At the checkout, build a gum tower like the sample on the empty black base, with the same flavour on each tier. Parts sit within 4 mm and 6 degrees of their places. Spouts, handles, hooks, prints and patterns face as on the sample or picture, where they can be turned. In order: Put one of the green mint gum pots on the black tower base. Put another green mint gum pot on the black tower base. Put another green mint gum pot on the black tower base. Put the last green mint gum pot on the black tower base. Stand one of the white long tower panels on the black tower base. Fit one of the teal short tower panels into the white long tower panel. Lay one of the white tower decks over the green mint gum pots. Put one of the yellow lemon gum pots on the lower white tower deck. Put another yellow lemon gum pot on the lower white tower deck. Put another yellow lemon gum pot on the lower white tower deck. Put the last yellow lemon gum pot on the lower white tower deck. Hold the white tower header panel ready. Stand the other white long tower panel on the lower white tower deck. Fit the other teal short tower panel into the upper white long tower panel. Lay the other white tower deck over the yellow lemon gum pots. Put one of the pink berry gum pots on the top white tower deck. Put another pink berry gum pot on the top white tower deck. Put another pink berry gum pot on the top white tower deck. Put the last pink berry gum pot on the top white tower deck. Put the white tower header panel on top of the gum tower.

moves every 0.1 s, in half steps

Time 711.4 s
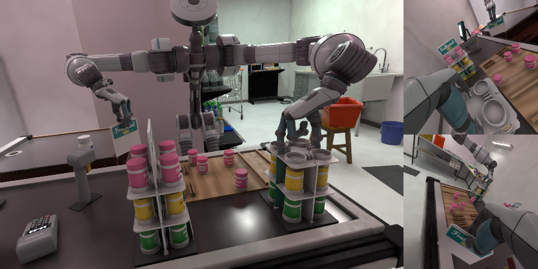C518 R411563493507600498588492453000t521548653i529568654m506567654e321495597 L568565404500600501599500516062t521499654i521389655m509445579e619501511

Lt500501500i500501500
Li500499500
hold
Rt500515495i500490497m500494497 Lt500500501i500499500
Lt500501500i500499500
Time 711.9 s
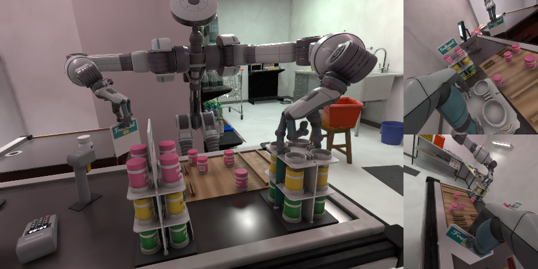C518 R411563493507600498588492453000t521548653i529568654m506567654e321495597 L568565404500600501599500516065t521501654i522387655m509445579e619501511

Lt500504500i500496500
Lt500505499i500492500m500501505
Lm500500507
Li500496499m500500507
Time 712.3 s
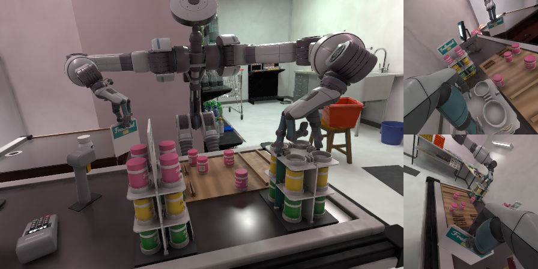C518 R411563493507600498588492453000t521548653i530567655m506567654e321495597 L568565404500600501599500516073t521506654i521379655m509445583e619501511

L500496500i500498500m500500507
L500488500t500501500m500501506
L500478500m500501505e501482502
L500468500m500500503
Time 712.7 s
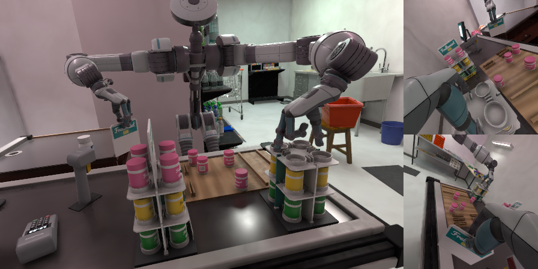C518 R411563493507600498588492453000t521548653i530567655m506567654e321495597 L568562404500600501599500516075t521507654i521377655m509446591e619500511

L500468500
L500476500
L502488499
hold
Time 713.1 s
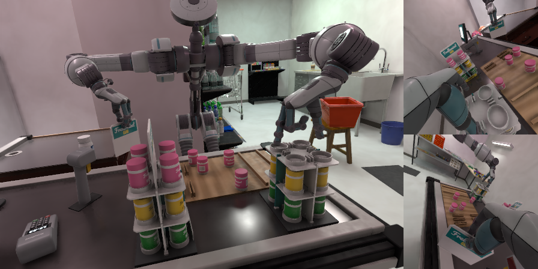C518 R411563493507600497588492453000t521548653i530567655m506567654e321495597 L568557404500600501599500516076t521507654i521377655m509446593e619497511

L500500500
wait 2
Li500499500m500500501
Lt500502500i502498500m499499514
Lt500504499i505496499m498487538
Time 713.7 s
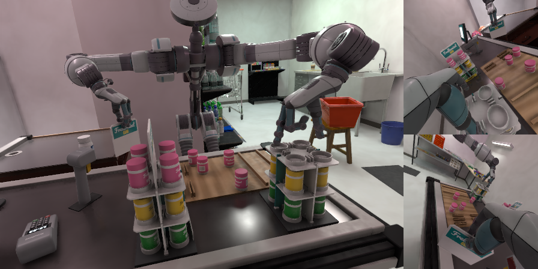C518 R411563493507600497588492453000t521548653i530567655m506567654e321495597 L568557404500600501599500516077t521508654i522376654m508446597e619497511

Lt500505498i507495499m497452555
Lt500505499i506495499m498429545
Lm499439521
Lm500472503
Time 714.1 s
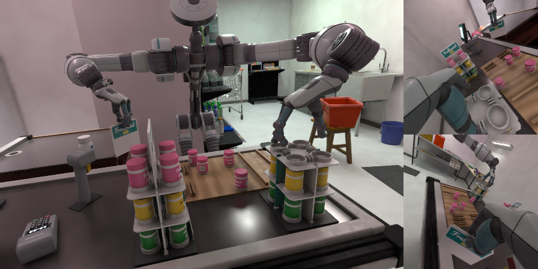C518 R411563493507600498588492453000t521548653i530567655m506567654e321495597 L568557404500600501599500516117t521513652i529372654m505380655e619497511

Lm500489499
hold
hold
L499486503500502500500t500491502i500503501m500505500
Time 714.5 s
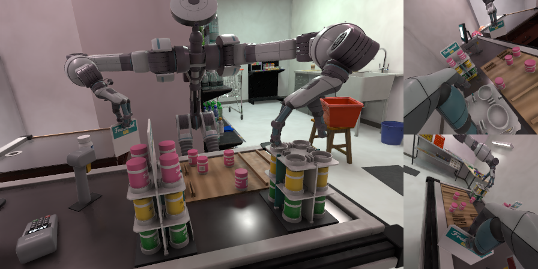C518 R411563493507600498588492453000t521548653i530567655m506567654e321495597 L568557404500600501599500516119t521514651i529370654m505370654e619497511

L490470507500504500500t500487502i500507501m500510500
L466456526500516500500t500485501i500510501m500512500e501476502
L439454548500532500500t500487500i500510500m500511500e498474501
L413466568500546500500t500489500i500509500m500511500e494484496
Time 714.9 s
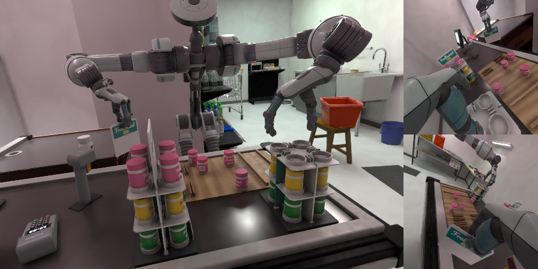C518 R411563493507600498588492453000t521548653i530567655m506567654e321495597 L563551407500600501600500508099t521499653i529380655m505381654e619493511

L399488580500552500500t500490500i500509500m500511500e488496490
L397520581500556500500t500490500i501510500m500511500e480508483
L406542572501556502500t500489500i501510500m500511500e470518477
L423578561503556501500t500490500i500510500m500511500e464540473
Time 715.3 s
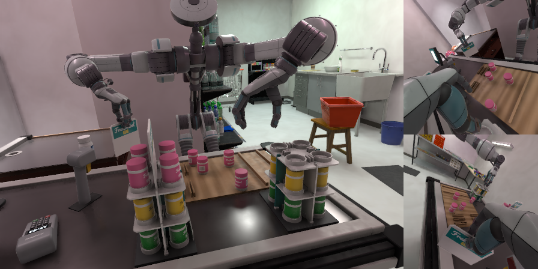C518 R411563493507600498588492453000t521548653i530567655m506567654e321495597 L541552424500600499594500467070t521485653i530394655m506397654e616494509

L438604547503554501500t500498500i500510500m500505500e455554469
L458624532503554501500t500499500i500504500m500505500e446564464
L474618520502552499500t500498500i500505500e447558471
L487606513502540499500t500499500i500502500m500501500e454552476
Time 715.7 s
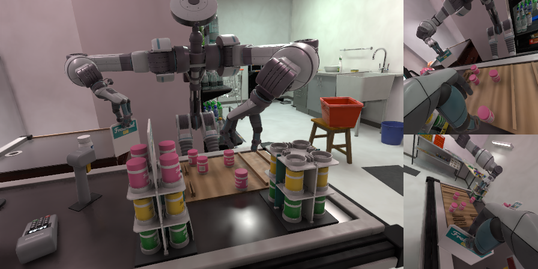C518 R411563493507600498588492453000t521548653i530567655m506567654e321495597 L532575432500600500575500434057t521481653i530402655m506404654e606506502

L494584505500526500500t501492499i500506499m500503499e464540482
L498552501500512500500t500499500i500502500m500501500
L499534503t500495500i500504500m500502500
L500516500t500503500i500499500m500499500
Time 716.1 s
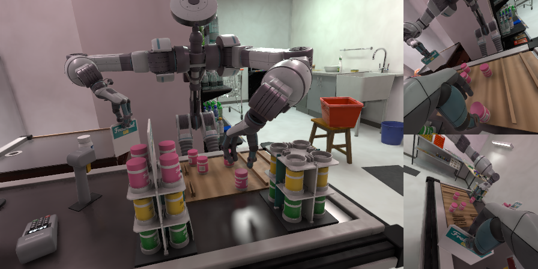C518 R411563493507600497588492453000t521548653i530567655m506567654e321495597 L531588432500600501566501425050t522477653i530407655m506406654e601512500

Lt500502500m500499500
hold
hold
hold
L500514500500502500500
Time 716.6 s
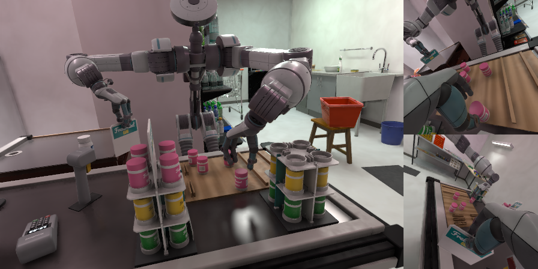C518 R411563493507600498588492453000t521548653i530567655m506567654e321495597 L531589432500600501566500425053t521478653i530406654m506405654e601513500

L500530500
L500544500
L501544497
L500540500e492516497
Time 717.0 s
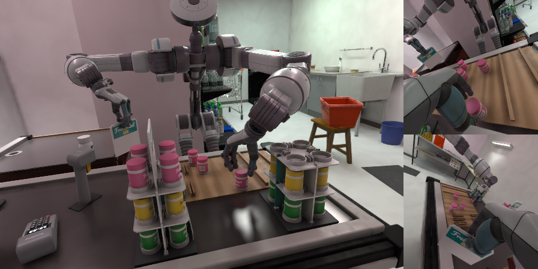C518 R411563493507600498588492453000t521548653i530567655m506567654e321495597 L531596432500600501566501425053t521478653i530406654m506405654e599517500

L500528500
L498512501
hold
L500500500
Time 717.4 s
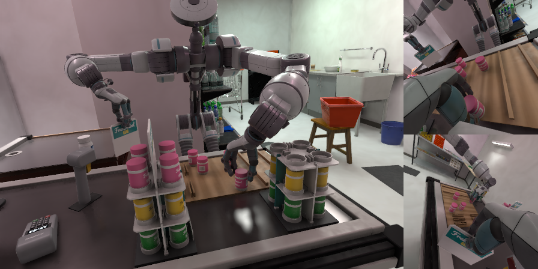C518 R411563493507600498588492453000t521548653i530567655m506567654e321495597 L531600432500600501566501425053t521478653i530406654m506405654e599518500

hold
Lt500498500i500501500m500501500
Lt500495500i500505500m500505500
Lt500491500i500508500m500508500
Lt500489500i500510500m500510500
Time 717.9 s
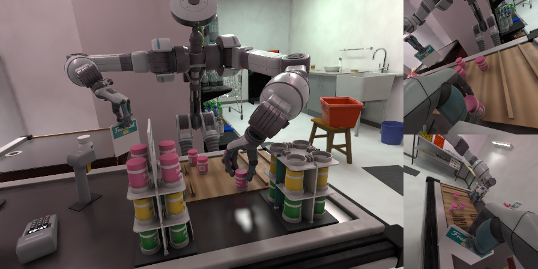C518 R411563493507600498588492453000t521548653i530567655m506567654e321495597 L531600432500600501566500425041t521473653i530411655m506411654e599518500

Lt500490500i500511500m500511500
Lt500500499i500501500m500499500
Ri500490496m500495498 Lt500496499i500502499
Lt501494498m500498499
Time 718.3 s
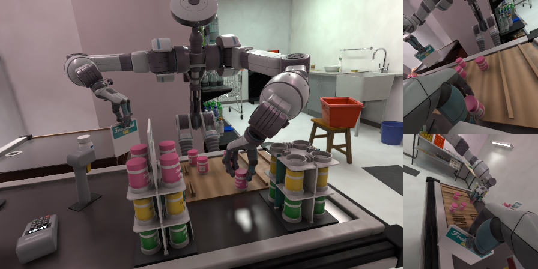C518 R411563493507600498588492453000t521548653i530567655m505567654e321495597 L531600432500600501566500425039t521472653i530413655m506412654e599518500

L500498500t501492499i500505499m500502500
L500486500
L500468500500496500500t500494499
L502438499500482500500e527468509
